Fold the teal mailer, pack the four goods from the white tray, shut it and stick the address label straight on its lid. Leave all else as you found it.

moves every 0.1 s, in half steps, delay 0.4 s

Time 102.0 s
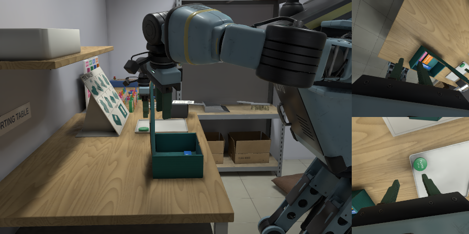C514 R462590606500600499494501600060e533517635 L494552456499597524460478589035e550510392

hold
hold
hold
R500508500501466502497e500498500
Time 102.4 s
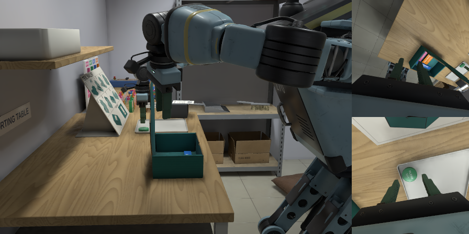C514 R459598614500600500493500600060e532523634 L494551456499597524460478589035e550510392

R500514500501432502500e499502498
R501516497500422500500e497508495
R499516498500420500497e497510495
R499518498501422502500e498510497
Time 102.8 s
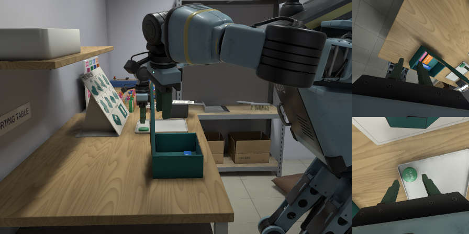C514 R459598613500600500490500599060e532523634 L494551456499597524460478589035e550510392

R500516500501430502497e499508498
R500506500500454500500
R502504499500480500500
hold
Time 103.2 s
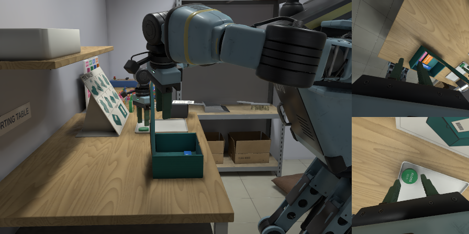C514 R459602613500600500436500576054e531524633 L494552456499597524460478589035e550510392

hold
hold
R502508503
R502516508
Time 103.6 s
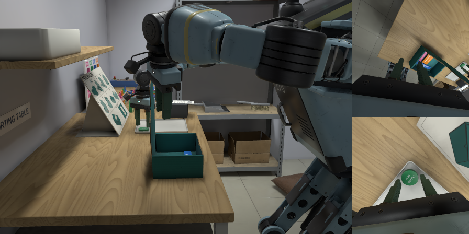C514 R459604613500600500416500555051e531525633 L494551456499597524460478589035e550510392

R501520506
R500516500
R499516498
R500520500502500499497
R500520500
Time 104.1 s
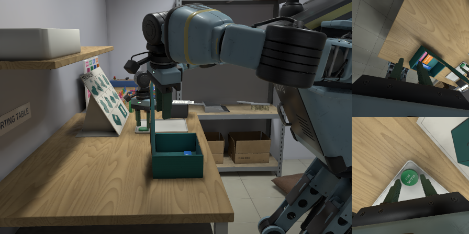C514 R460606614500600500417500555051e531526633 L494551456499597524460478589035e550510392

R498520501501500502497
hold
R498520501501500502497
hold
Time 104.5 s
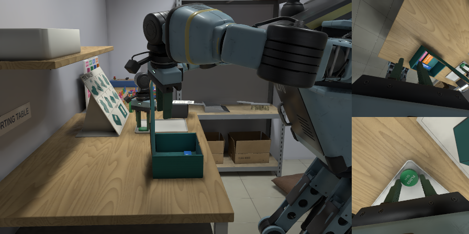C514 R460606614500600499417500555049e531527632 L494551456499597524460478589035e550510392

hold
hold
hold
hold
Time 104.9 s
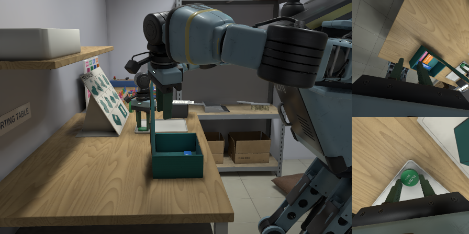C514 R460607614500600499416501555046e531527632 L494551456499597524460478589035e550510392

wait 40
R502518503
R502508503
R502494503
R501468502503500501497
R500444500
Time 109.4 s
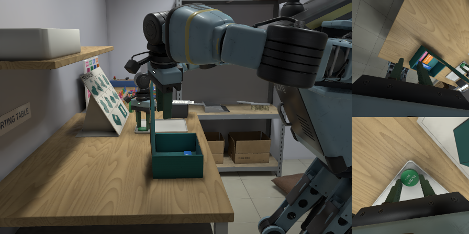C514 R460607613500600499416501555045e531527632 L494551456499597524460478589035e550510392

R499458498500500500497
R500486500
hold
hold
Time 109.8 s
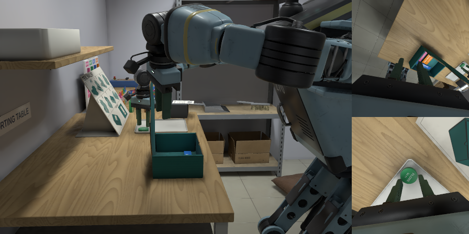C514 R460602614500600500416500555041e532525633 L494551456499597524460478589035e550510392

hold
hold
R502516499500496500515
R502528499500494500500
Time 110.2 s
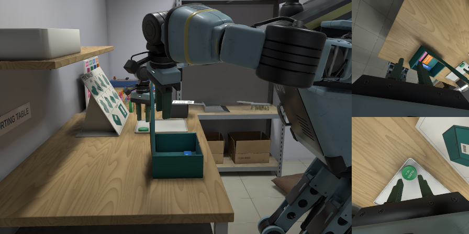C514 R460598614500600500416500555039e532523634 L494551456499597524460478589035e550510392

R500532500e496508493
R500530500
R499528498
R500526500
R500522500
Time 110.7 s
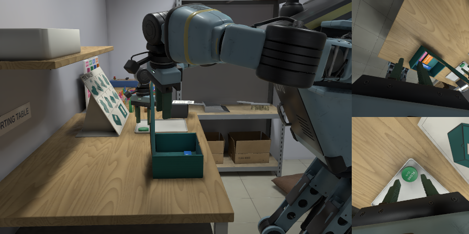C514 R460602614500600500415500553054e532525634 L494551456499597524460478589035e550510392

R500516500
hold
hold
hold
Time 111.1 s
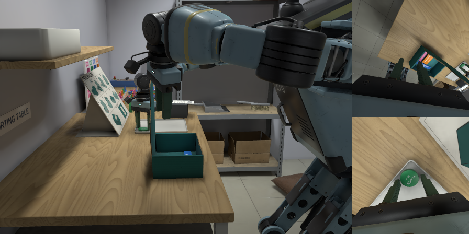C514 R460608614500600500415500553054e531527632 L494551456499597524460478589035e550510392

R500500500500498500497
hold
R500502500500500500497
hold
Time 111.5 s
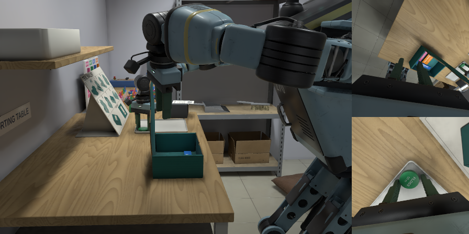C514 R460609614500600500415500553054e531528632 L494551456499597524460478589035e550510392

R500500500500500500497
hold
hold
hold
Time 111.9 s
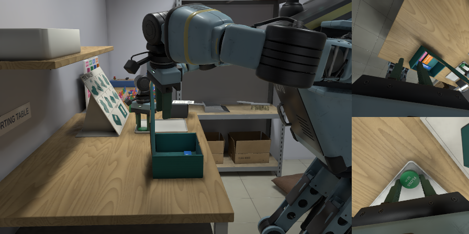C514 R460609614500600500415500552048e531528632 L494551456499597524460478589035e550510392

R500494500
R500484500
R500466500
R502446499
R500448500
R500474500
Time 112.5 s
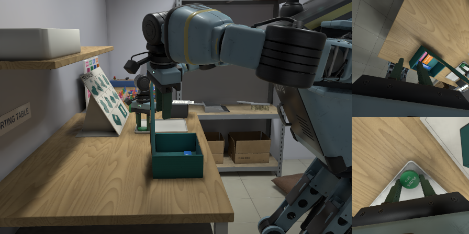C514 R460608614500600500415500552047e531528632 L494551456499597524460478589035e550510392

hold
hold
hold
hold
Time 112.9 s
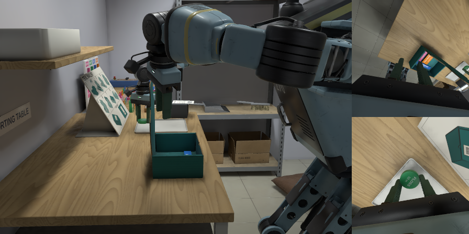C514 R460599614500600500415500552047e532523634 L494551456499597524460478589035e550510392

R538486482500510500500e521480527
R576472467500520500500
R595462460500530500500
R602460456499542498500
R601460447499550498500
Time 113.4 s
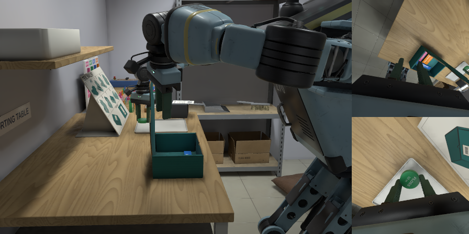C514 R460599614500600500415500552047e532523634 L494551456499597524460478589035e550510392

R595462437501552497500e527478521
R574470417501550497500e500480500
R547478395499550498500e467488471
R526486382499552498500e444492449
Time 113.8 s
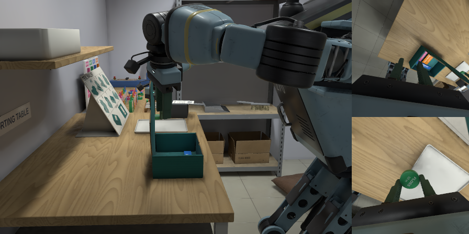C514 R479591605499600500429500570047e543518646 L494551456499597524460478589035e550510392

R513488381499552498500e435492434
R507492379499542498500e432494422
R506494380499530498500e436496415
R506494380499518498500e441500412
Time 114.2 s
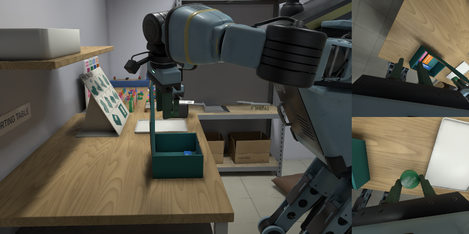C514 R495585587499600500460499592047e543514646 L494551456499597524460478589035e550510392

R504492381e448500408
R502504385e454506404
R498524392e462514401
R494560427e476534428
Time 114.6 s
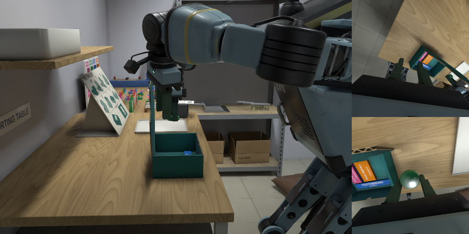C514 R496583560500600501491499600047e528512629 L494552456499597524460478589035e550510392

R488594477e491550468
R488602507
R489580513
R493554509 L500498500
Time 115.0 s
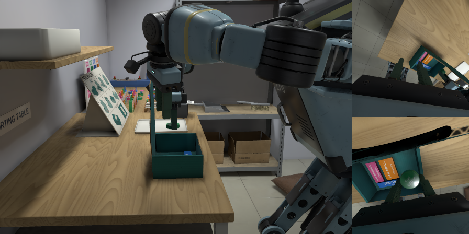C514 R497584535500600501494500600047e518514608 L494551456499597524460478589035e550510392

R498536504
R500520500
R500512500
hold
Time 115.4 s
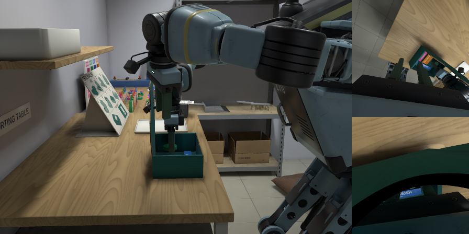C514 R494604532500600500494500600047e517525603 L494551456499597524460478589035e550510392

hold
R500500500500500500507
hold
hold
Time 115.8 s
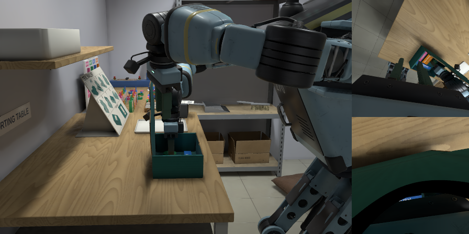C514 R494609533500600500494500600047e517528603 L494551456499597524460478589035e550510392

hold
hold
R500486500
R500466500
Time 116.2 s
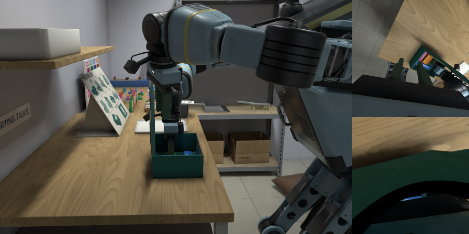C514 R494609533500600500494500600054e517528603 L494551456499597524460478589035e550510392

R503434498e498458508
R513400495e499440510
R516384493e501436509
R513390495500500500518e503442510
R506406518500498500500e510450524
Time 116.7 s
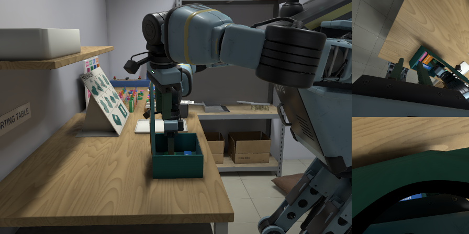C514 R494606533500600500494500600054e517526603 L494551456499597524460478589035e550510392

R501420553496496500500 L500500500500500500536
R500436579487488501500 L493500516503514505500
R499444592473478502500 L483498538511534514500
R495440585467472503500 L476498549516544519500
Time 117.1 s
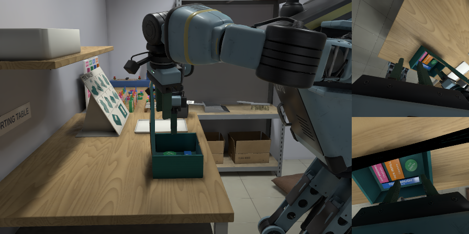C514 R497583531500600500494500600054e517513606 L494552456499597524460478589035e550510392

R488428570465472504500e569502596 L475500552516548519500
R473422544465472504500e551498563 L474500550517548520500
R452426521466470506500e522502524 L474500550517548520500
R431454497470472504500e494510494 L473500549515548521500
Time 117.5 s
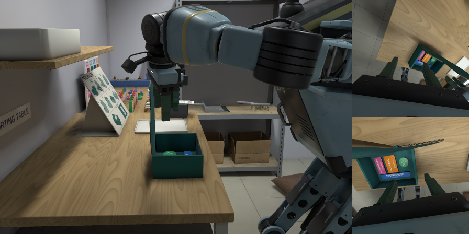C514 R497567547499599489484511598072e526508625 L492551460497596528472472592071e549511393

R417496477474478504500 L473500549514546520500
R433516473483486503500 L480500537511534514500
R466514485492494502500 L491502517506516506500
R490504494497498502500 L500498504
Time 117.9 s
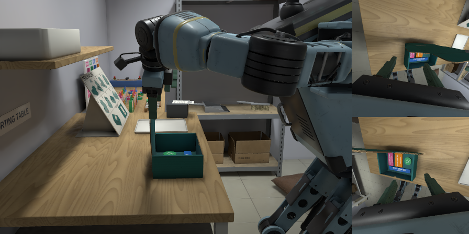C514 R491551558501593463463535586072e537509640 L487551471496591542511459591071e544515397

L503498501501502502500
hold
hold
R500500500
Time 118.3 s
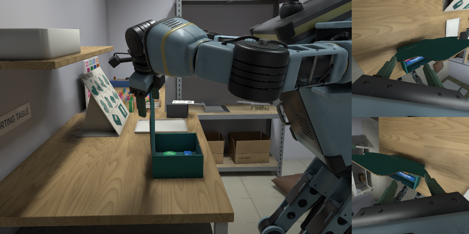C514 R478551554504587451452545575072e532513634 L482551479498587550537454581071e540517402

hold
hold
L503498501
hold
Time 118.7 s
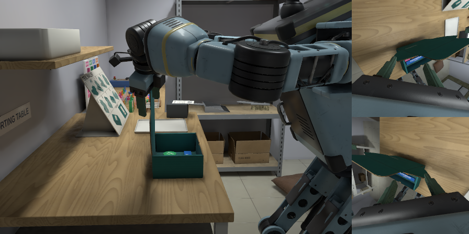C514 R477551553504587450452546575072e532513634 L483551479498587550539454580071e540517402

hold
R501504497 L501504502
R499524487 L501524513499498498500
R498544473501498497500 L499546526
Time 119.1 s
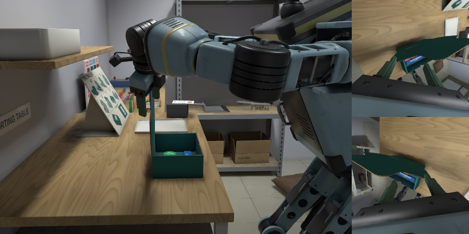C514 R478551554504587450452546575072e532513634 L483551479498587550538454580071e540517401

R499548470 L499550529
R500538477500504500500 L500540523502498499500
R503520489500520496500e503500505 L501520513501482495500
R505506497500536488496e507490512 L505506504501464490496
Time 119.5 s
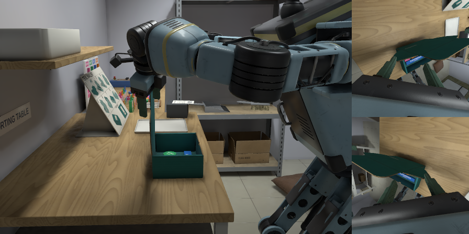C514 R478553552504587450452545575072e531514633 L483553480498587550538454581071e539518402

R510500501498544480500 L510498501506454483500e511492484
R516500500493548472500 L515500502512452474500e515494482
R519500496486548469500 L517500506519454470500
R520500490480546466500 L518500510524454470500
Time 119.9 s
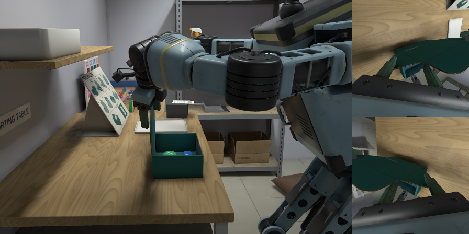C514 R477562547504587450458547578072e530517631 L483561485498587550532453583071e538522404

R518500487474542464500 L515500514530458468500
R517498485470536465495 L515500517537464469495
R513494487453530465500 L511496514551470472500
R508490490438524467495 L509490511566476477495
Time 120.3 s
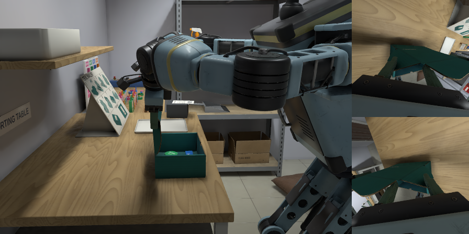C514 R481561547501583445496555583068e533517635 L486561486494583555493445583067e541522400

R503490501431520478500e546570531 L504490502572480488495
R498490508430520488497 L500492493572480499500
R494492513436522487500 L498494485567476495500e562574487
R488498514447526469500e548590502 L492500482558474477500e549560496
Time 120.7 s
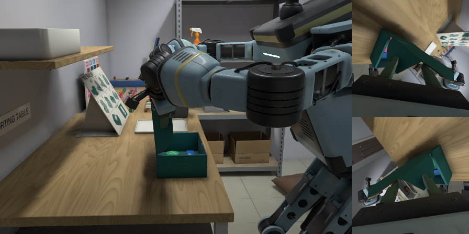C514 R484561544503566425534570563063e538524641 L489561489494566575458430558062e547529395

R482502513463524450511e537580492 L482504485545476455509e527538503
R477510504485514432500e507544484 L476510495524486435500e492498502
R478510487506498431516e473512474 L477510512504502432511
R491508466520478451500e447498457 L487508533486522450500
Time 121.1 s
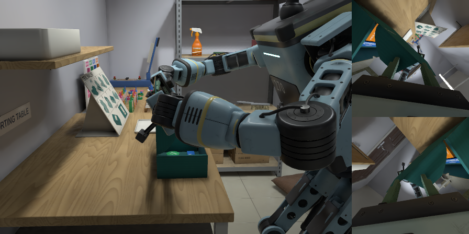C514 R484559545496521402552584516055e548540646 L490559488483520596446416508057e561545390

R505510453521472469495e440492450 L497510546482528466495
R507512454515486470500 L502510546491514468500
R508514458506500466495 L501512541498500466500
R504516463503506466500 L501514537503494466495
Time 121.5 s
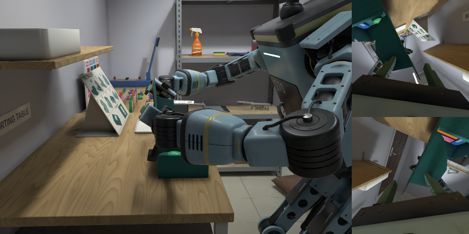C514 R480560547491511401584554498077e550550643 L485560487478511597416447487077e560546391

R498514466503506466495 L496514533503492466500
R494514471504508467500 L490516527502492468495
R494512478503508470495 L489512521503494473500
R493508488503506477500 L491508512503494477495
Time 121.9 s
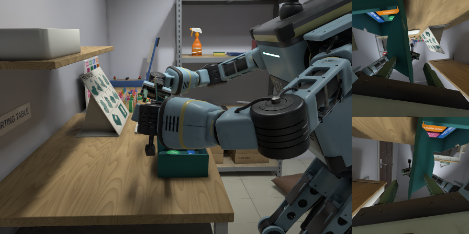C514 R480562539506521402593533513068e541550635 L485562495494521598405468501072e549542397

R493504492501504486495 L494504506501496483500
R497502495500502493500 L497502502500498493495
R499500498501500497495
L502500499500500500495
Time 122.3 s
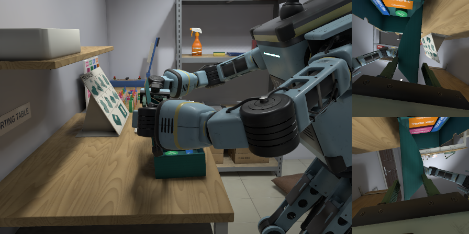C514 R480566532507521402600505508058e539550632 L483566501495521598400495495062e546542401

R500500500500500500495
L500500500498500501495
R500500500500500500495 L500500500
L500500500500500500495
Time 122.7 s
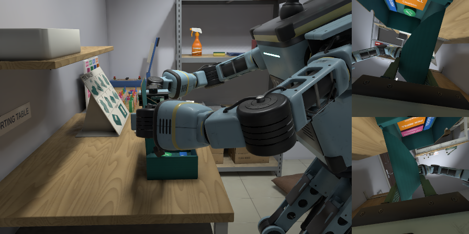C514 R479566531507521403600497506048e538550631 L482566502494521598400503494053e545542401

R500500500500500500495 L500500500
L500498500500500500495
R501500502500500500495
L500500500500500500495
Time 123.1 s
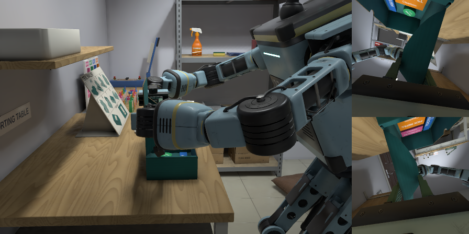C514 R479566531507521403600497507039e538550631 L482566502494521598400502493047e545542401

R500500500500502500495
L500500500500500500495
R500500500500500500495
L500500500500498500495
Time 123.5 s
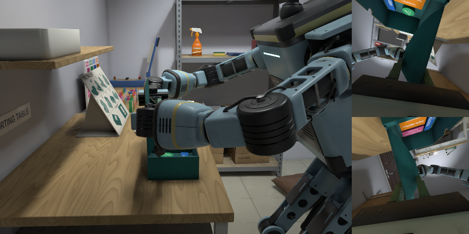C514 R479566531507521403600497507030e538550631 L482566502494521598400503494039e545542401

R500500500500500500495
L502500499500500500495
R500500500500500500495
L499500498500500500495
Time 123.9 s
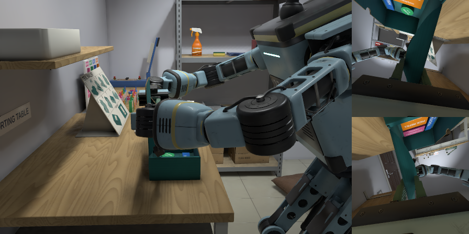C514 R479566531507521402600497506021e538550631 L482566502495521598400503494031e545542401

R500498500500500500497
L500500500500500500495
R499500503500500500497
R499500503 L500500500500500500496
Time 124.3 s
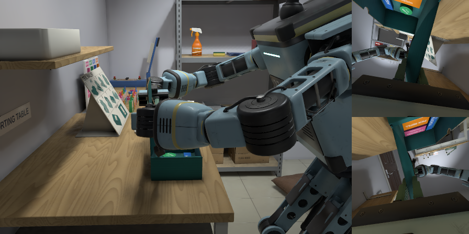C514 R479566531507521403600498507012e538550631 L483566502494521598400503494021e545542401

R498500501500502500500
hold
hold
L500500500500498500497
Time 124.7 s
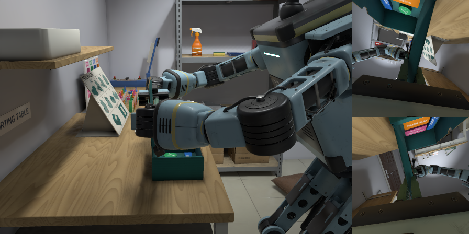C514 R479566531508521403600498507007e538550631 L482566502494521598400503494012e545542401

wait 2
R505500501500504507500 L507500500500498507500
R513500502499504514500 L514500501499498517500
R524502502499502529500 L526502501499498529500
R534506503497502541500 L536506502497498541500
R544512504496504551500e545516536 L546514503497500553500
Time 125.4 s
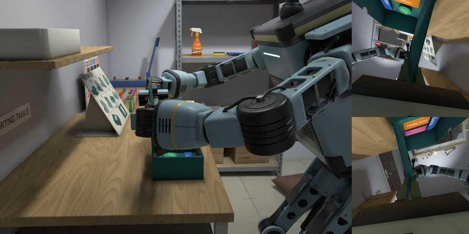C514 R479566531508521403600498508007e537550631 L482566502495521598400503494011e545542401

R550518505495504559500e552520537 L551518504495500561500
R550526505494502564500e557532529 L551526504494500564500
R546530503494502564500 L549532504496500563500
R539532503495502559500 L541534503497500558500
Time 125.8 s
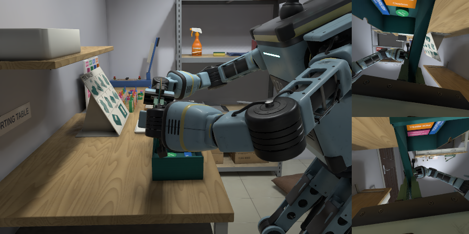C514 R485567531504521402598519508007e542552635 L488567502490521597402482494011e549544398

R530530503495502550500 L533534501497500550500e544544499
R520524502495502535500 L522528501498500536500e532534502
R510516501497504523500 L514520501498500524500
R503508501498502513500
